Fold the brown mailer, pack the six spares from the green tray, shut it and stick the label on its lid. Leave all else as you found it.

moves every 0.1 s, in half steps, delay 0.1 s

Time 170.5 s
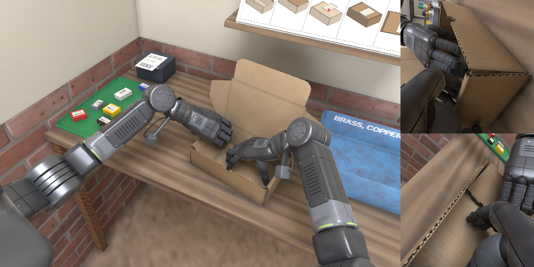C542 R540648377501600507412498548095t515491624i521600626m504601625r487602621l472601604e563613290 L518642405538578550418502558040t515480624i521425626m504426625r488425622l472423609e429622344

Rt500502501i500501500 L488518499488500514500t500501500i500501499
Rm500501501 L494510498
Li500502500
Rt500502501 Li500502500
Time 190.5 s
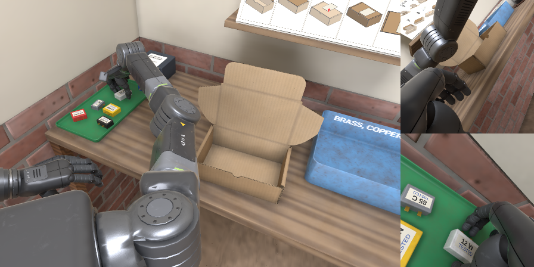C542 R436647465511598514421500561046t515517624i523578625m506577625r490540566l478540559e491605380 L440636351539585535420550468060t515490625i521416625m504416625r487415621l472413609e361659288

Rt500504500i500495500m500495500
Rt500504500m500495500
Rt500504500i500496500m500495500
Rt500504500i500496500m500495500
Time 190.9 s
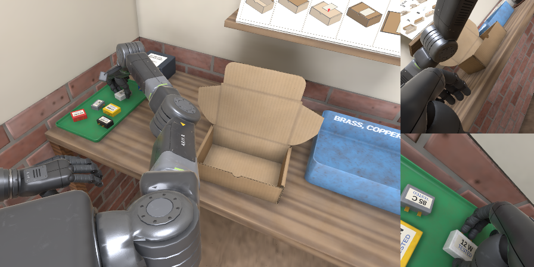C542 R436647465511598514421500561038t515521624i523574625m506572625r490540566l478540559e491605380 L440636351539585535420550468060t515490625i521416625m504416625r487415621l472413609e361659288

Rt500499500i500496500m500501500
Ri500495500
Rt500507499i500498500m500497499
Rt501517497i500495499m500492498r500500497l501500498
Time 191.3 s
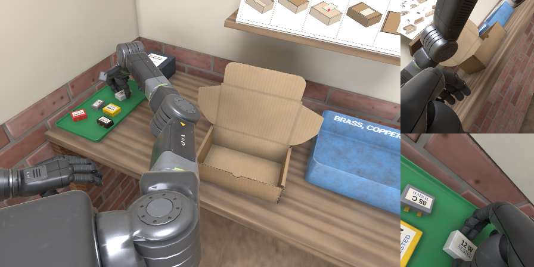C542 R436647465510598514421500561037t515520625i523572626m506572625r490540566l478540559e491605380 L440636351539585535420550468060t515490625i521416625m504416625r487415621l472413609e361659288

Rt502523494i499492498m500489497
Ri499491498r500500497l501501497
Ri499487497r500500497
Rl501500498
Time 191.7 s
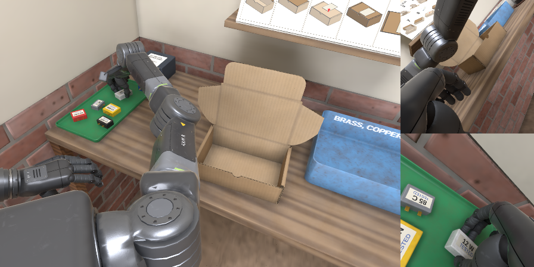C542 R436647465511598514421500561031t515525624i523573626m507566624r490540563l479540557e491605380 L441636351539585535420550468060t515490625i521416625m504416625r487415621l472413609e361659288

Rr500500497l500500498
R499498497
R499484497m499494499r500501497l500500498
R499466497
R499434494t503519495r500501497l500501498
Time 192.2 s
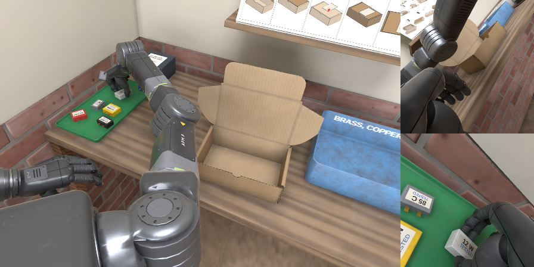C542 R436645465511598514421500561030t514524624i523573625m507566624r490541559l478540554e491605380 L440636351539585535420550468060t515490625i521416625m504416625r487415621l472413609e361659288

R497412491
R496396488t503518495i499491498m499490496r500501498l500501498
R494394487
R497424491
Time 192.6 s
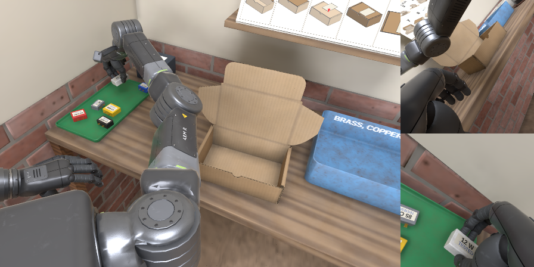C542 R436628464511598514421500561028t515526624i523569625m506567625r490542557l478541551e492598381 L441636351539585535420550468060t515490625i521416625m504416625r487415621l472413609e361659288

R499466494r500502499
hold
hold
hold
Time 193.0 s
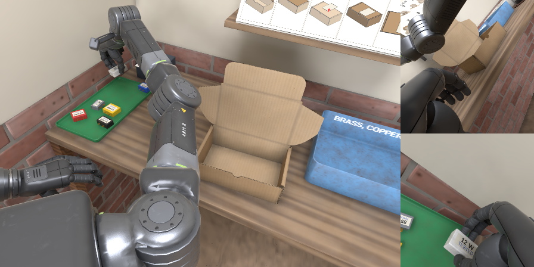C542 R435621464511598514421500561028t516526624i523569625m506567625r490543556l478542551e491593381 L440636351539585535420550468060t515490625i521416625m504416625r487415621l472413609e361659288

R525494471500502500500
R552494444500506500500e600532495
R573496426500508500500e623536486
R576498419500506500500e617528477
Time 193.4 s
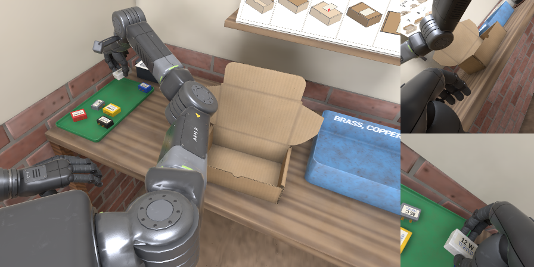C542 R442620457511598514423500563028t516526624i523569625m506567625r490543556l478541551e501596381 L440636351539585535420550468060t515490625i521416625m504416625r487415621l472413609e361660288

R577496414499506502500
R577494414497508501500
R579494415498508499500t501518495
R577496417498508499500
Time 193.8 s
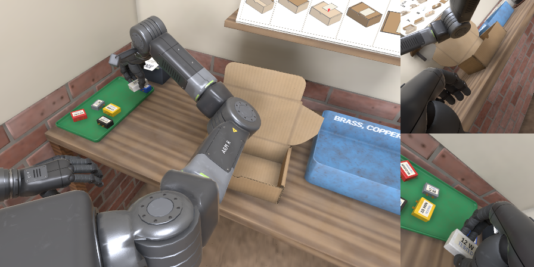C542 R458620440511598514426499567028t516526624i523569625m506567625r490543556l478541551e525602374 L441636351539585535420550468060t515490625i521416625m504416625r487415621l472413609e361660288

R579496415498506499500
R579494415498506499500
R579494415497508501500
R579494415497508501500
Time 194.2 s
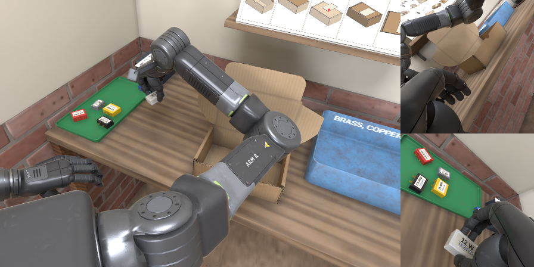C542 R474619423512598513429499571028t515526624i523569625m506567625r490543556l478541551e544602363 L441636351539585535420550468060t515490625i521416625m504416625r487415621l472413609e361660288

R577494417498508499500
R580494417498508499500
R581496419498506499500
R585496424498506499500
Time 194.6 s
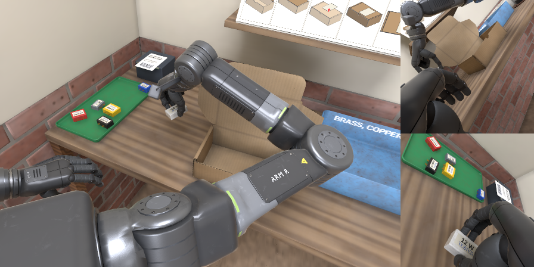C542 R491619406513598512434499575028t515526624i523569625m506567625r490543556l478541551e562595345 L441636351539585535420550468060t515490625i521416625m504416625r487415621l472413609e361660288

R587494431498506499500e553418367
R591494436499506502500e539428360
R593494444499506502500e524440364
R598494450500506500500
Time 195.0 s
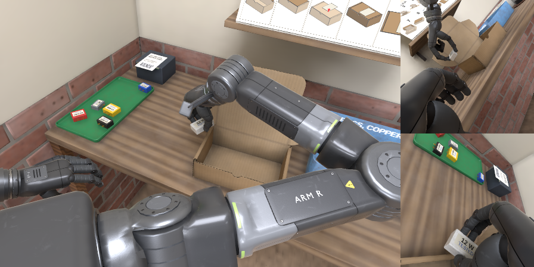C542 R509618393513598512437499577028t515526624i523569625m506567625r490543556l478541551e573579318 L441636351539585535420550468060t515490625i521416625m504416625r487415621l472413609e361660288

R602496455498506499500
R602496463498506499500
R602500467498506499500
R597504471500504500500
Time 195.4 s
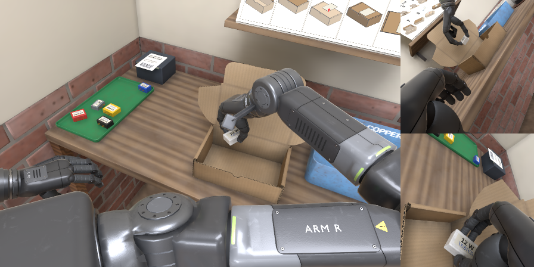C542 R531618384514598511440500580028t515526624i523569625m506567625r490543556l478541551e574571293 L441636350539585535420550468060t515490625i521416625m504416625r487415621l472413609e361659288

R586514476500504500500
R569528484
R552546491498502499500t500518495m500490496
R537562498
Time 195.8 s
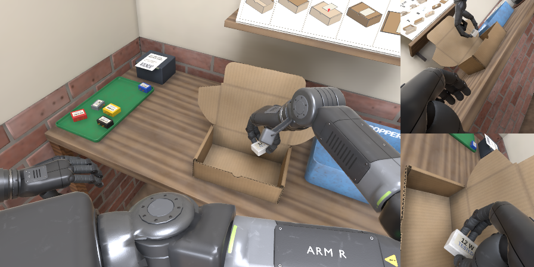C542 R548622379514598511442499581028t515526624i523569625m506567625r490543556l478541551e572572281 L441636350539585535420550468060t515490625i521416625m504416625r487415621l472413609e361659288

R521572505e504518505
R509574508e506518516
R502568508
R498556506
